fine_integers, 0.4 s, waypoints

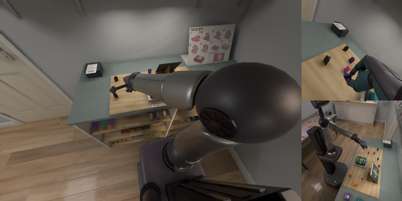R 468 182 928, 16 3 -99, 96 25 16, 0, tips 15 37 124, 16 55 126, 6 44 65, -10 42 57, -22 41 52. Base. Head -12 54. Camera 12 139 1418, 57 -12 -81, -20 -98 0
46794,18152,92849,18555,23938,1843,0,1486,3673,12432,1616,5471,12569,631,4426,6500,-989,4234,5735,-2160,4090,5209,0,0,0,-2043,9491

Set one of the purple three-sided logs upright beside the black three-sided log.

46542,19186,92499,19387,25328,3260,49,1629,4276,12272,1785,4742,12303,623,4414,6523,-999,4255,5730,-2069,4003,5256,-1,-21,-7,-2050,9491
